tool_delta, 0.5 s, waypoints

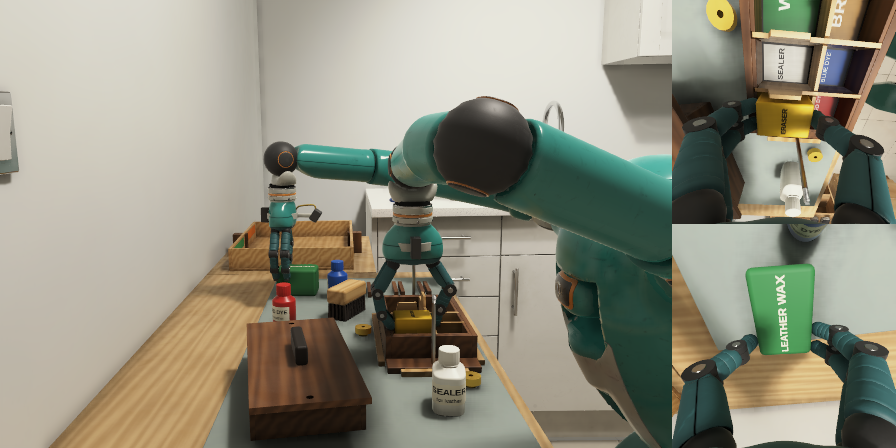R -115 305 1230, 0 100 0, -9 0 -100, 58, tips 0 -38 145, 12 37 146, -12 37 147. L 112 296 872, 0 100 0, 100 0 1, 52, tips 0 35 145, 12 -34 146, -12 -34 146. Base. Camera 1197, 0 17 99, 100 2 0

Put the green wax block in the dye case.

R500500501500500500480t500518496i500487498m500487498 L500500496500500500513t500507500i500492500m500493500
